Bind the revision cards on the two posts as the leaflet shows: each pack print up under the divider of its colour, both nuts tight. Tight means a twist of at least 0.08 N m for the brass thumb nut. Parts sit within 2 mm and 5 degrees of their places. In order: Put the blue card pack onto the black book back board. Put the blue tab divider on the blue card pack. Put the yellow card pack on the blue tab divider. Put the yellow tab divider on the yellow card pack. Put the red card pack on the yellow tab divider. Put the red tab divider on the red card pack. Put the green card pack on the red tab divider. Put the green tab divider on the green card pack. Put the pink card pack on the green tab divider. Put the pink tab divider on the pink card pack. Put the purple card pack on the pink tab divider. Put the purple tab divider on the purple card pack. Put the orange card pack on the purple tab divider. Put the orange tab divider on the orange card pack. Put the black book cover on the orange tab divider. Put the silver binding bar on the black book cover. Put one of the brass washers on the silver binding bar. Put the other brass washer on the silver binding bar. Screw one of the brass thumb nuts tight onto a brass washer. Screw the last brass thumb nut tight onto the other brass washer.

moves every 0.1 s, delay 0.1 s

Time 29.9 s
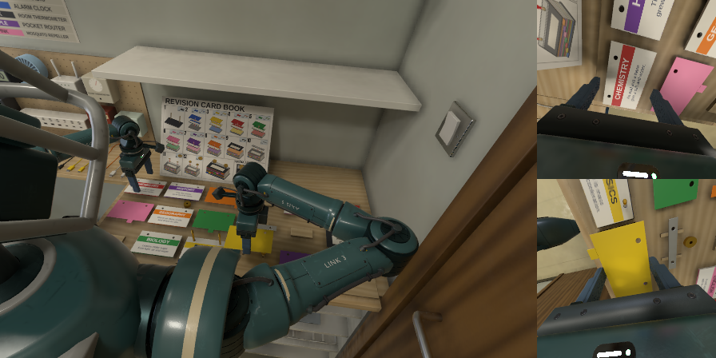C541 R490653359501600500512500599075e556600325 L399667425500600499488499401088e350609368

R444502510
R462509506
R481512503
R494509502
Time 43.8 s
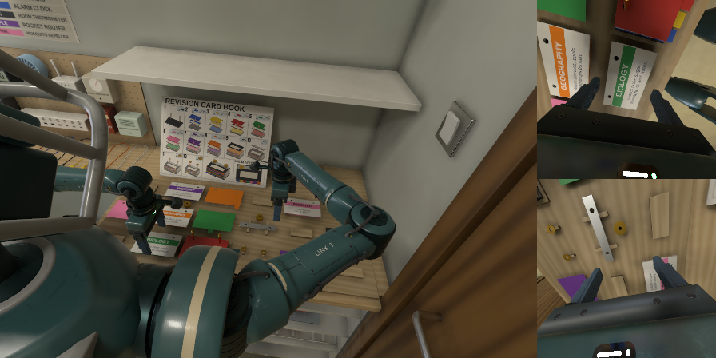C541 R524659397500600499512501599088e553602329 L428666365500600500488500401088e353615368

R546510528
R532512519
R516512511
R505508505
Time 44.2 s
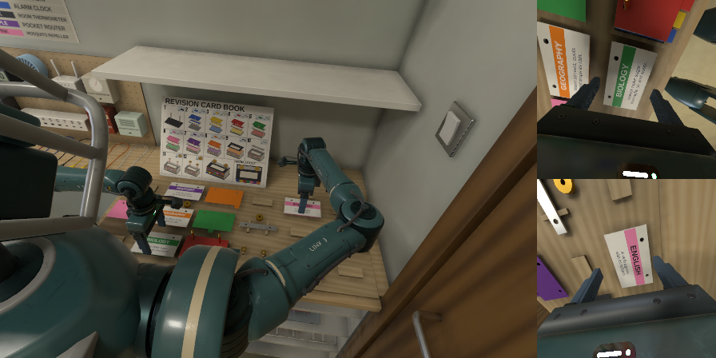C541 R540664407500600499512501599088e550603333 L428666365500600500488500401088e353615368

hold
hold
R500500500
L500501500
L500508500
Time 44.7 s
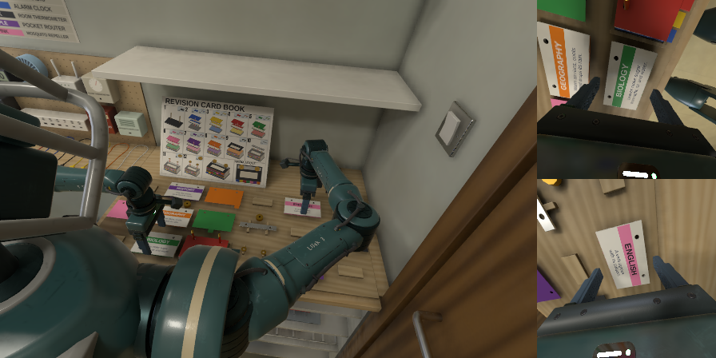C541 R541665408500600500512500599088e549604333 L428666365500600500488500401088e353615368

L500516500
L499517500
L500513500
L500507500
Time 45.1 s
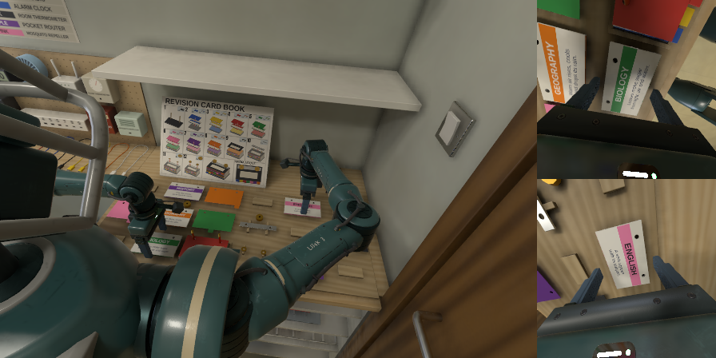C541 R541665408500600500512500599088e549604333 L428672365500600500488500401088e353618367

hold
hold
L500500500500500500482
hold
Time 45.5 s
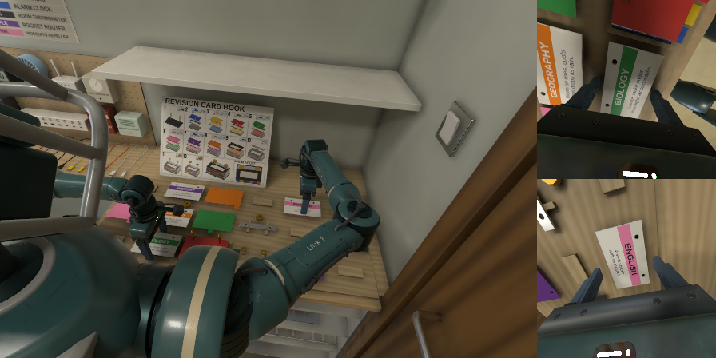C541 R541665408500600500512500599088e549604333 L428673365500600500488500401088e353618367

hold
hold
L500498500
L500490500500500500493
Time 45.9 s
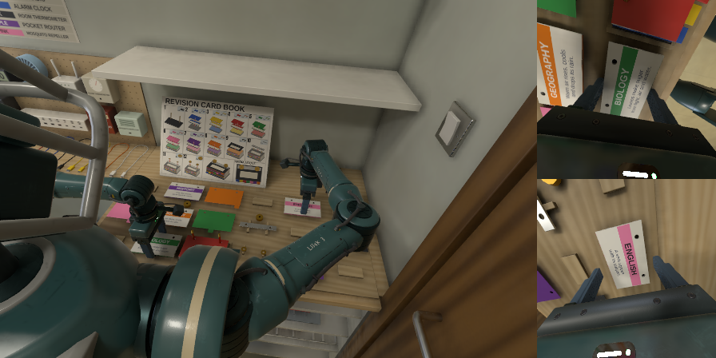C541 R541665408500600500512500599088e549604333 L428673365500600500488499401075e353618367

L500479500
L501467500500500500504
L504460499
L514464498
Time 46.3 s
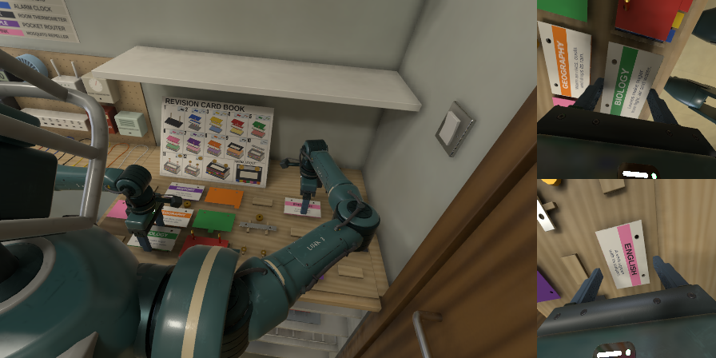C541 R541665408500600500512500599088e549604334 L429660365500600500488500401075e354612369

L525475498
L538488498
L546497497
L546502496
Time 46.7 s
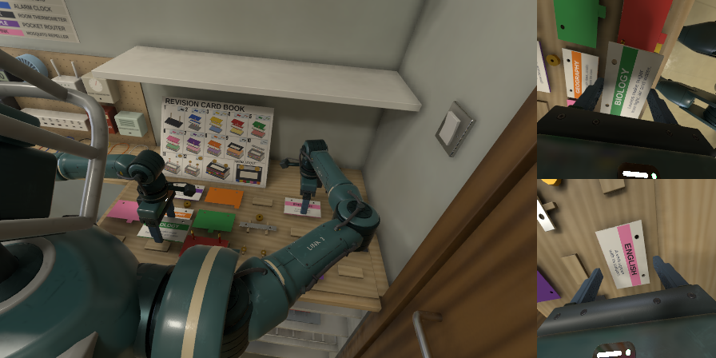C541 R541665408500600500512500599088e549604334 L443654364499600499488499401075e369609372

L541503497
L528506499
L515509499
L505507500
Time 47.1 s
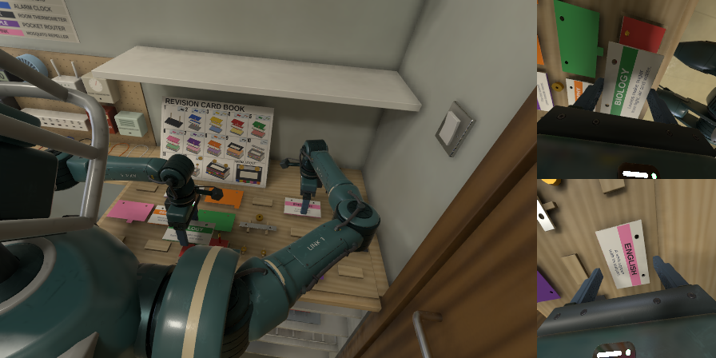C541 R541665408500600500512500599088e549604333 L456656364499600500488500401075e381609372

hold
hold
hold
L508501496
L517502492
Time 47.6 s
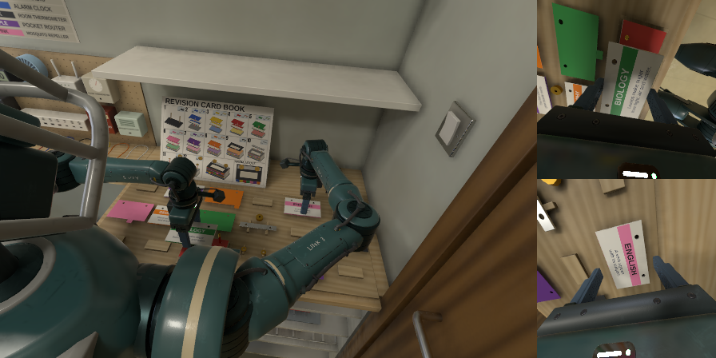C541 R541665408500600500512500599088e549604334 L456657364500600500488500401075e383610372

L520502490500499500500
L516501492
L509502496
L503503499
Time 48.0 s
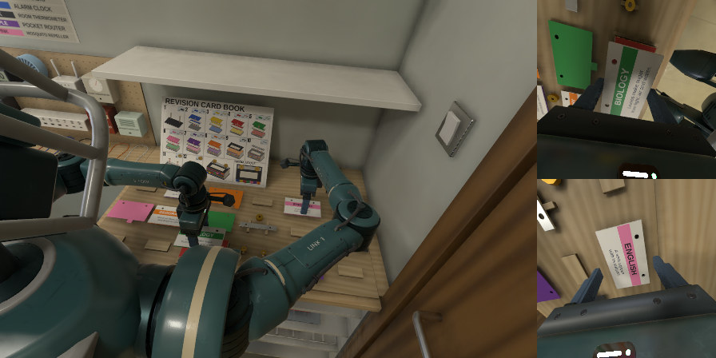C541 R541665408500600500512500599088e549604333 L464658360500600500489500401075e390610371

L500506500
L499507500
L500505500
hold
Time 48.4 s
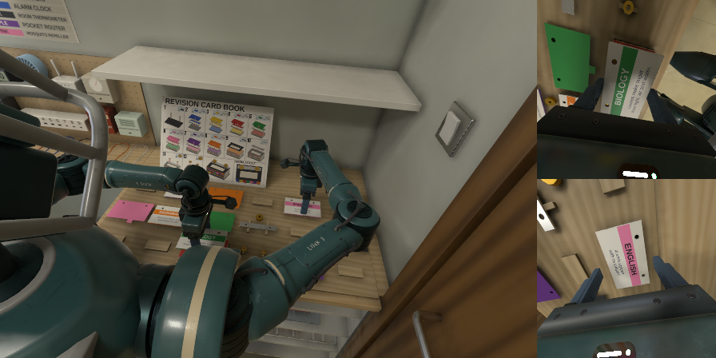C541 R541665408500600500512500599088e549604334 L464660360500600500489500401075e389611371

hold
hold
L500506500
L500513500
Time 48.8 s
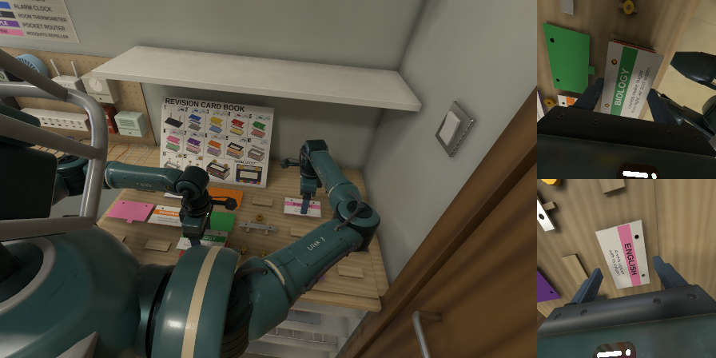C541 R541665408500600500512500599088e549604333 L464661360500600500489500401075e389611370

L500518500
L500519500
L500514500
L500509500500500500510
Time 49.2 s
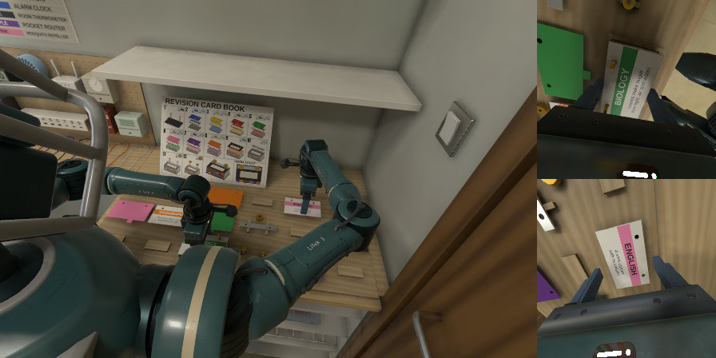C541 R541665408500600500512500599088e549604333 L464668360500600500489500401075e389615370

L500504500499500500509
hold
L500500500500500500500
L500498500501500500504
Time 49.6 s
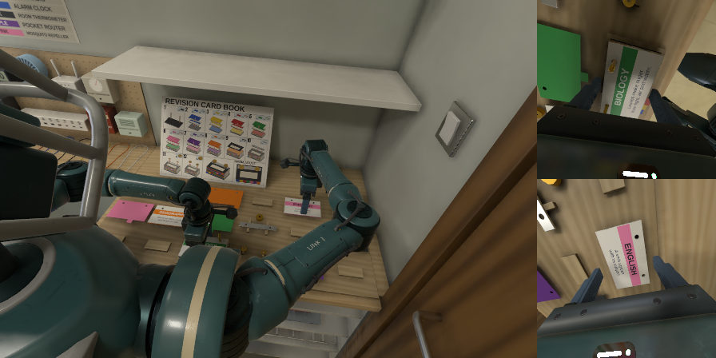C541 R541665408500600500512500599088e549604333 L464669360500600499489499401084e389615370

L500488500
L500476501
L500468507
L500467517
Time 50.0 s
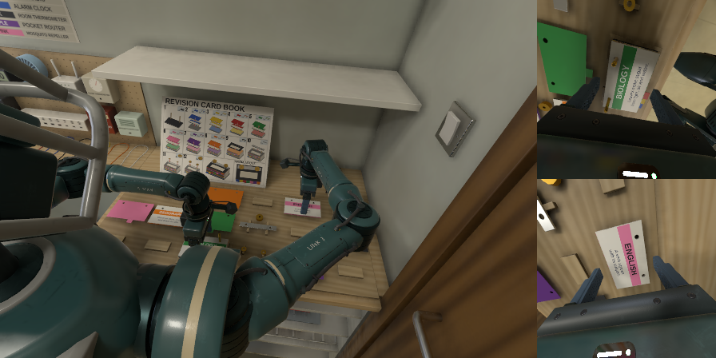C541 R541665408500600500512500599088e549604333 L464661361500600500489500401088e389611371

L500478533
L501490546
L501499553500501500500
L501505551
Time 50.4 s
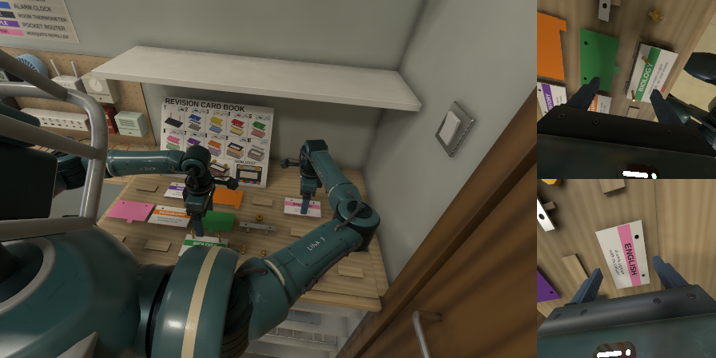C541 R541665408500600500512500599088e549604333 L464655381499600499489499401088e389606371

L501517538
L501528523
L500529511
L500522504
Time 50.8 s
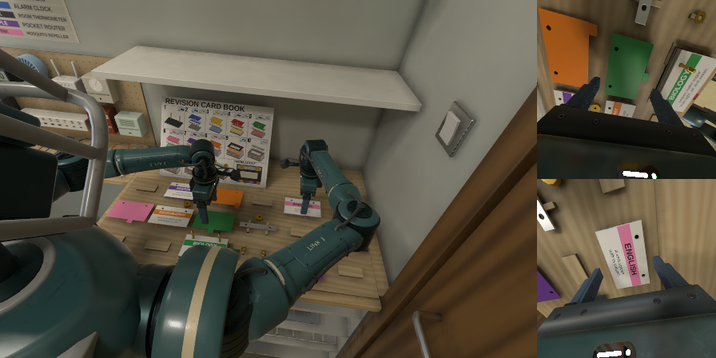C541 R541665408500600500512500599088e549604333 L464664390499600499488499401088e391609371

L500512500
hold
hold
hold
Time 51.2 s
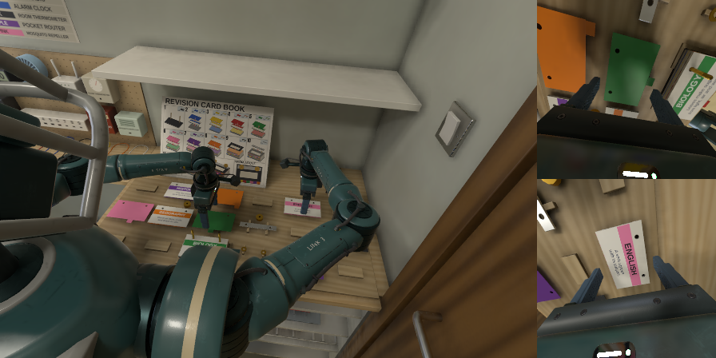C541 R541665408500600500512500599088e549604333 L464667390499600500488500401088e391610370

L496508501
L492515502
L492517501
L496512500
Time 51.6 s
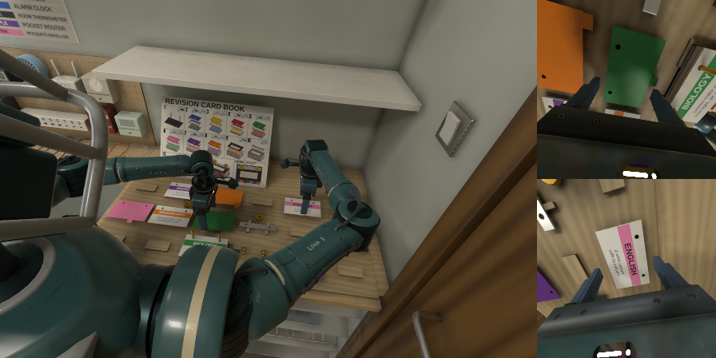C541 R541665408500600500512500599088e549604333 L461673390499600500488500401088e389613370

L499507500
hold
hold
L500500499500500500483
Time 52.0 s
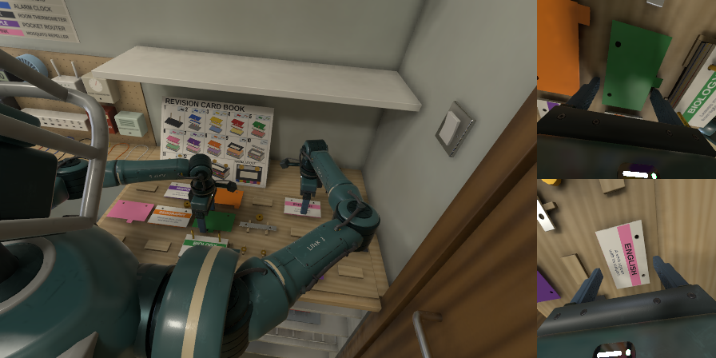C541 R541665408500600500512500599088e549604333 L461674391499600500488500401088e389613370

hold
L500500500
hold
hold
